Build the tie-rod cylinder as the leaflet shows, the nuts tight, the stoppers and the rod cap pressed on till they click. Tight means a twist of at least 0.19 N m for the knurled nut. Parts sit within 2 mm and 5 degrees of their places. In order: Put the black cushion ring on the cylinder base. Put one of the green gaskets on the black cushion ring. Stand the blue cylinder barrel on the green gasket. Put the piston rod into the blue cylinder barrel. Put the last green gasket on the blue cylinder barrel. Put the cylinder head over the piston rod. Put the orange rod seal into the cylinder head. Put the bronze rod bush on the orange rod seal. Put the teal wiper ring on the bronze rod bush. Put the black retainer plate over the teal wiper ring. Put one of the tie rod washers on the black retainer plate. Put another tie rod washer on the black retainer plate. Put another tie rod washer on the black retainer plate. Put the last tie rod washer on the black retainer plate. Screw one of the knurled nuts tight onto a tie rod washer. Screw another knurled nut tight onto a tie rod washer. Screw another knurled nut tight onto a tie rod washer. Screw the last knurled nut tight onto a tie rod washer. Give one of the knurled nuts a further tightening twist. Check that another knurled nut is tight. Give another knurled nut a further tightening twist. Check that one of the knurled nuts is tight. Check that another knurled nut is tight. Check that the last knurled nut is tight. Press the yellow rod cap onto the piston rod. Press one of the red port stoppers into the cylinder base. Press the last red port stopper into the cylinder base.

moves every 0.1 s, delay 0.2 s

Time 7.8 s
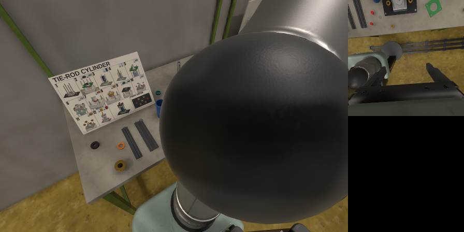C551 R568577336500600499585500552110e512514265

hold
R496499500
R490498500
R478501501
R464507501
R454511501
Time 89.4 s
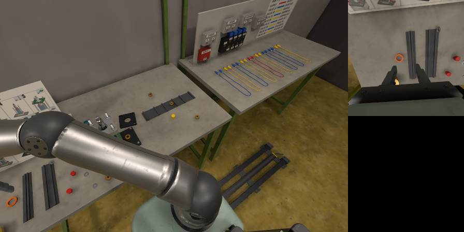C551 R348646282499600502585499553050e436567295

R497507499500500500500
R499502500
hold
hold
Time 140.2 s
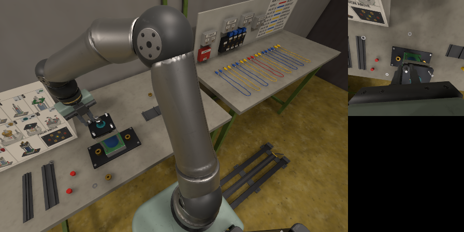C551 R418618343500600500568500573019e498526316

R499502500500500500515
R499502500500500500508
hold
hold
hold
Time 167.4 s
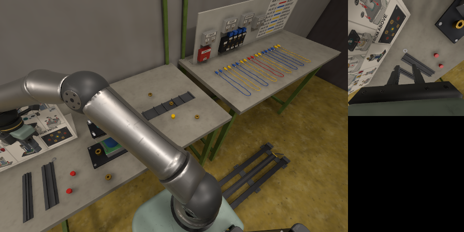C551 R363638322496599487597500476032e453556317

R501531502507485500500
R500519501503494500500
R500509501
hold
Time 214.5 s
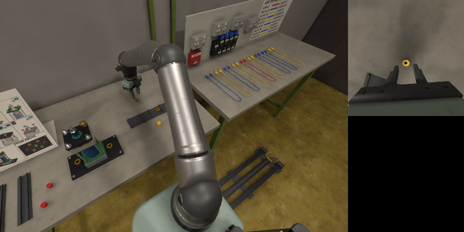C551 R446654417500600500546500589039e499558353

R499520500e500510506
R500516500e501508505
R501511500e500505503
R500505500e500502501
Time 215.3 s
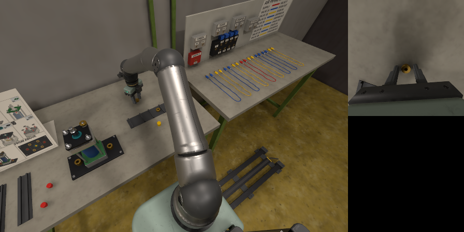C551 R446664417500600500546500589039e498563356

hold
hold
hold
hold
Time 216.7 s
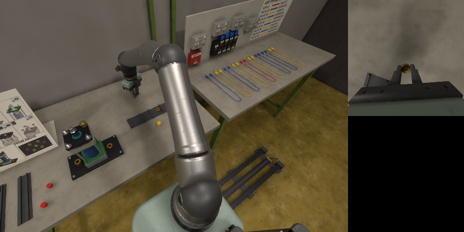C551 R446653417500600500546500589023e499558353

hold
R500493500
R499485499
R498472496501497500500
R497461493500492500500
R495456485500484500500
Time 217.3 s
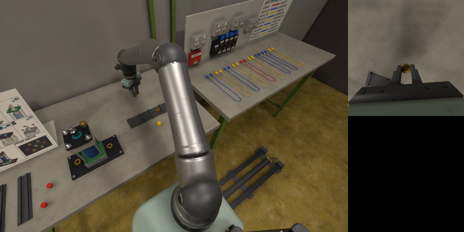C551 R446650417500600500546500589023e500557352

R492458478500475500500
R490461472500470499500
R489465469500469499500
R488469467499468500500e509483484
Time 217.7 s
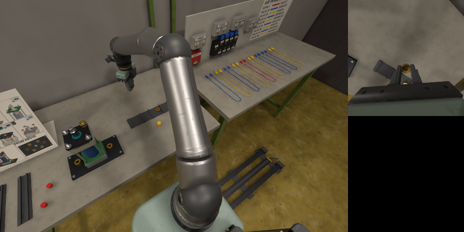C551 R444632411500600501524500597023e502547346

R487471465499468500500e509485485
R487473464500468500500e507485484
R486474462500468500500e505485484
R486477461499468500500
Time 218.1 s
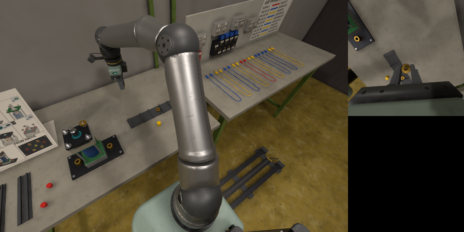C551 R438618397500600500476500597023e505539338

R485479461499468500500
R485480460500468500500
R485482459500468500500
R485484459500468499500
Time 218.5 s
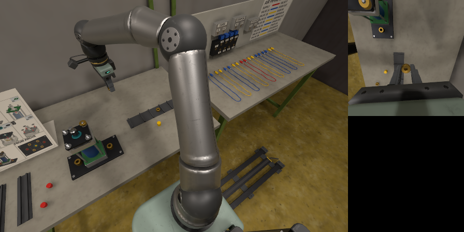C551 R432607380500600500432500574023e507533331

R484485458500468499500
R484486457499468500500
R484489457499468500500
R485492457499468500500e498498497
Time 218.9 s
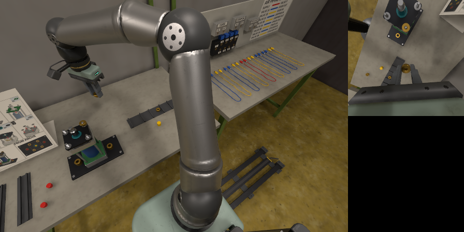C551 R425600361500600501405500533023e507529325

R484493456500468500500e497499499
R484497456500468500500
R483501456500468500500
R484508456499468500500
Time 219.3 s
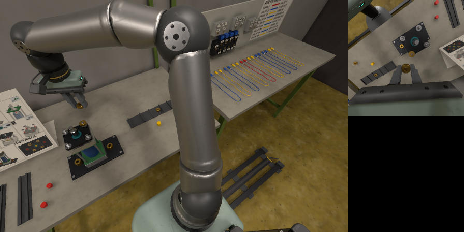C551 R418596342500600500401500484023e506527322

R485515458499470500500
R487525466500476500500
R490531476500483501500
R495527487499490501500
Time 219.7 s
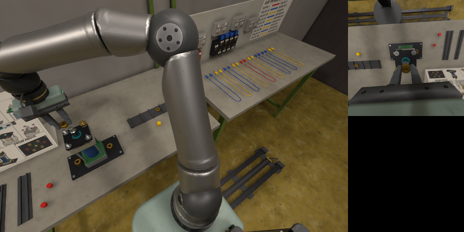C551 R411599323500600500420500439023e500529324

R499518495
R500509499
R500502500500500500500
hold
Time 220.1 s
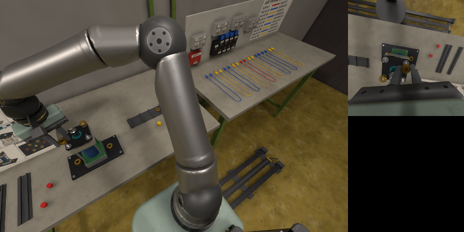C551 R408611316500600500432500427023e496533327

hold
R500500500
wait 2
R500502500
R499504500
R499506500
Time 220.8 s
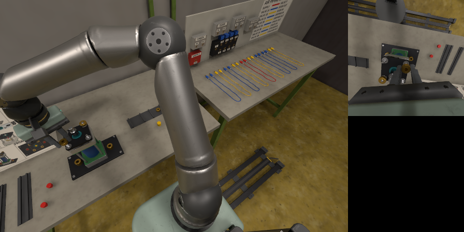C551 R408611316500600500432500427023e496533327

R500507500
R500508500
R500508500
R500505500
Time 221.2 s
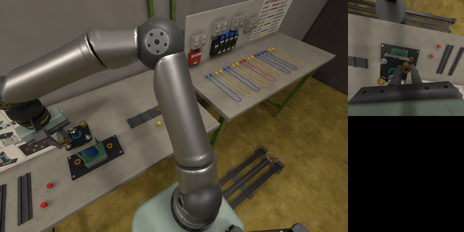C551 R408614316500600500432500427023e495533328

R500503500
hold
R500503500
hold
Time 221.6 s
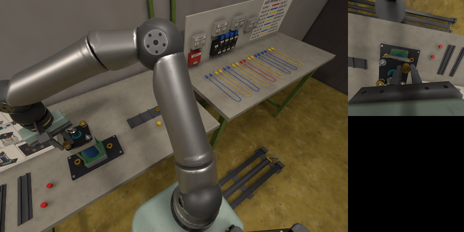C551 R408616316500600500432500427023e495534328

hold
R500503500500524500500
R500503500500548500500
R500503500500557500500
R500503500500558500500e497490479
R500503501500558500500
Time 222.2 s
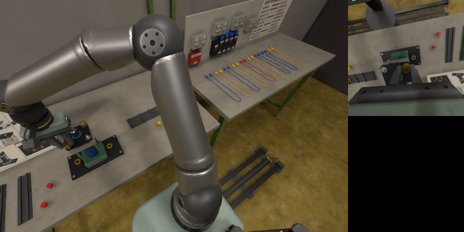C551 R408616316500600500407500464023e494531324

R500502501500558500500
R500502501500558500500
R500502501500558500500
R500502501500558500500
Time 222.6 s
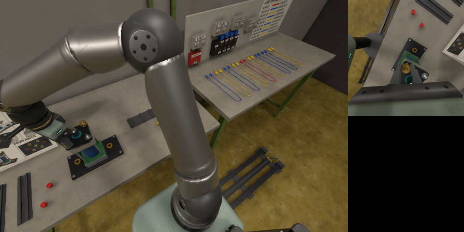C551 R408616316500600500413500549023e493526314

R500502501500558500500
R500502501500558500500
R500502501500558500500
R500502501500558500500
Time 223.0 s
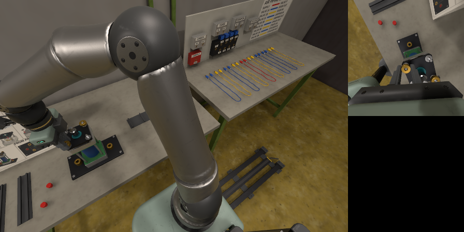C551 R408616316500600500481500598023e492523306

R500502501500558500500
R500502501500558500500
R500501501500558500500
R500501500500558500500e499499495
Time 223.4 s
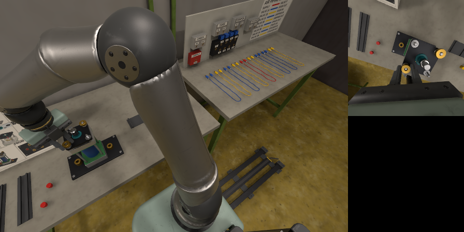C551 R408616316500600500563500578023e490522301

R500501500500558501500
R500501500499557501500
R500501500500557500500
R500501500500557500500
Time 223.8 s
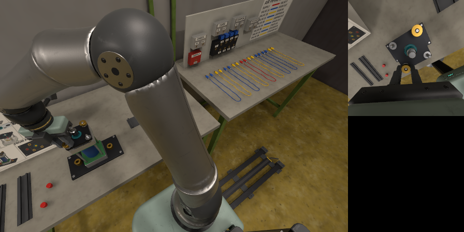C551 R408616316500600500600500502023e490521297

R500501500500557500500
R500501500500558500500
R500501500500554501500
R500501500500533500500
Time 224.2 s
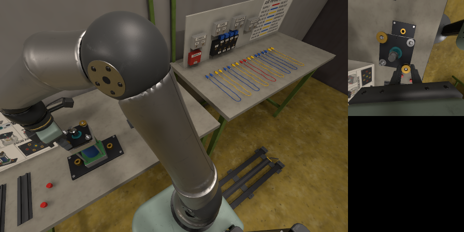C551 R408616316500600500566500425023e488521294

R500501500500511500500
hold
hold
R500501500500500500514
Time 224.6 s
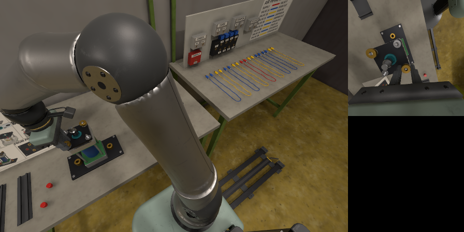C551 R408616316500600500531500405023e488521292

R500501500500500500509
hold
hold
R500500500500487500500
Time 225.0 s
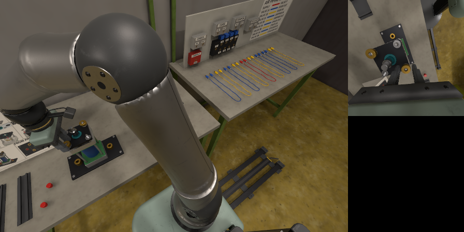C551 R408616316500600500530500405032e488521292

R500500500500464500500
R500500500500448500500
R500500501500443500500
R500500501500443500500
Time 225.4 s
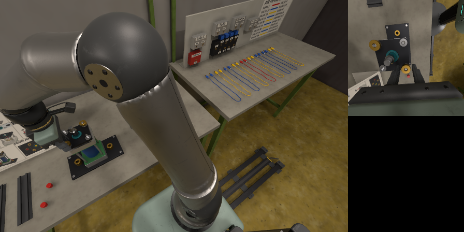C551 R408616316500600500562500421032e488521293

R500500500500443500500
R500500500500443500500e503501511
R500500500500443500500
R500500501500443500500
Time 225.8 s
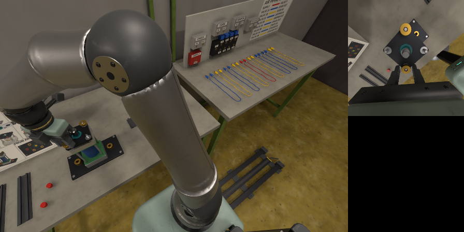C551 R408616316500600500600500497032e489521296

R500500499500443500500
R500500500500443500500
R500500500501443500500
R500500500501443500500
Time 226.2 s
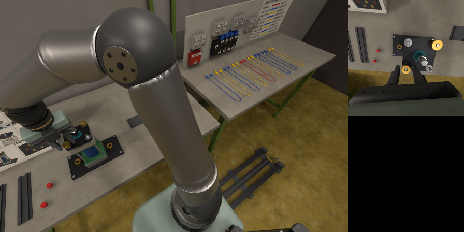C551 R408616316500600500567500574032e490522300

R500500500500443499500e503504514
R500501500500443499500
R500501500500443500500
R500500499500443500500
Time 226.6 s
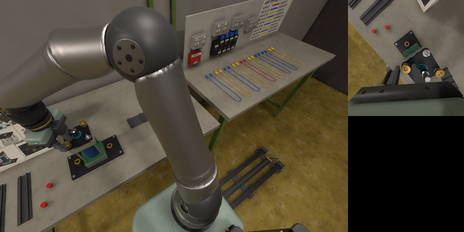C551 R408616316500600500486500599032e491523305

R500500500500443500500e503506518
R500500501500443500500
R501500500500443500500
R500501499500443500500
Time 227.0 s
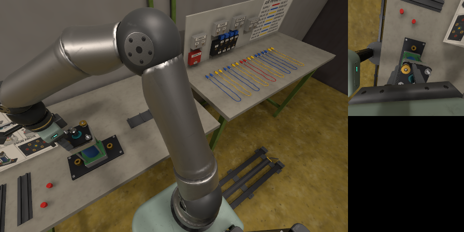C551 R408616316500600500415500553032e493525311

R500501500500443500500
R500500500500443500500e502514525
R500500500500443500500
R500501500500444500500
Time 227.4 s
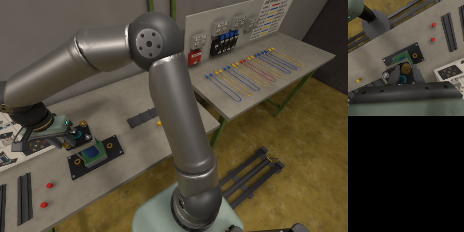C551 R408616316500600500405500470032e494529320

R500500500500444500500
R500500500500456500468
R500500501500479500500
hold
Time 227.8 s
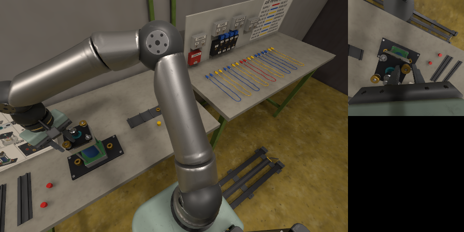C551 R408616316500600500459500409030e495536331

R500501500
R500501500500513500500
R500501500500536500500
R500501500500552500500
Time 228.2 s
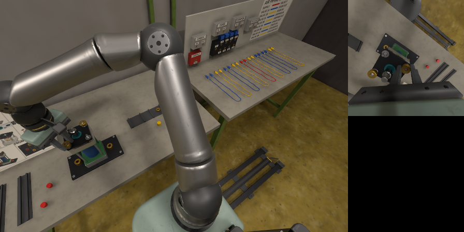C551 R408616316500600500466500406023e495538333

R500501500500557500500e499485477
R500501500500557500500
R500501500500556500500
R500501500500556500500
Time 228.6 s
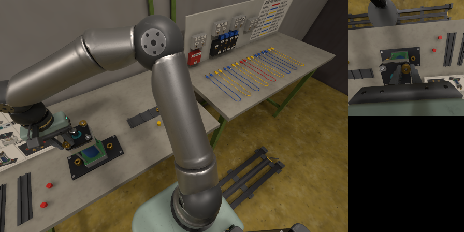C551 R408616316500600500410500456023e494532325

R500500500500557500500
R500500500500557500500
R500500500500557500500
R500500501500557500500
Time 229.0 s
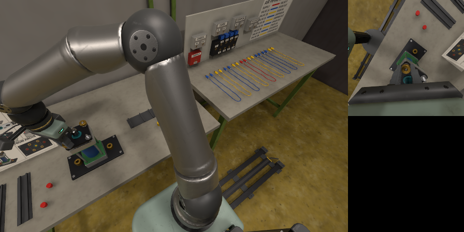C551 R408616316500600500408500539023e493526315

R500500501500556500500
R500500501500556500500
R500500500500557500500e497497491
R500500500500557500500
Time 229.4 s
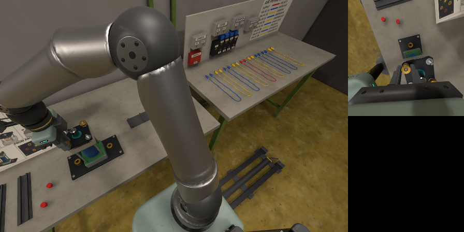C551 R408616316500600500470500595023e492523307

R500500501500557500500
R500500501500557500500
R500500501500557500500
R500500500500556500500
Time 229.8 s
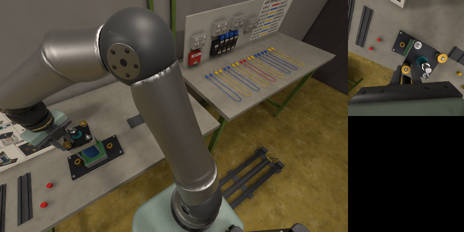C551 R408616316500600500553500585023e490522302

R500500500500556500500
R500500501500557501500
R500500501500557501500
R500500501500557500500
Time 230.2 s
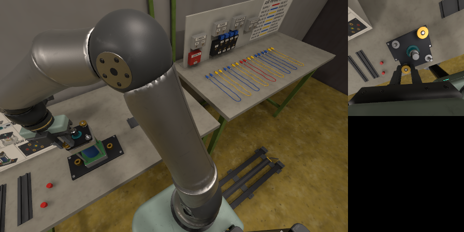C551 R408617316500600500599500515023e489521298

R500500501500556500500
R500500501500556501500
R500500501500557500500
R500500501500557500500
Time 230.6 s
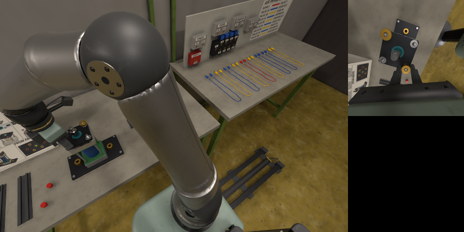C551 R408617316500600500576500434023e488521294

R500500501500557500500
R500500501500544500500
R500500501500521500500
hold
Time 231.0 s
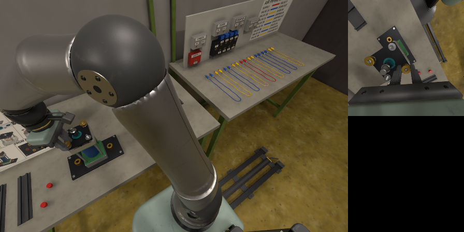C551 R408617316500600500501500400023e487521291

hold
R500500501500499500515
R500500501500499500509
hold
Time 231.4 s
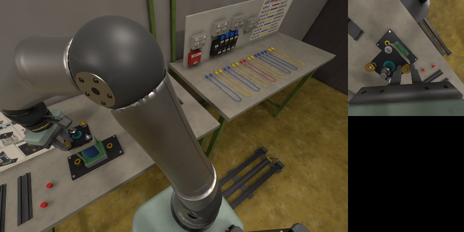C551 R408617316500600500491500400023e487521290

hold
R500500499500496500500
R500500500500476500500
R500500500500455500500e503501508
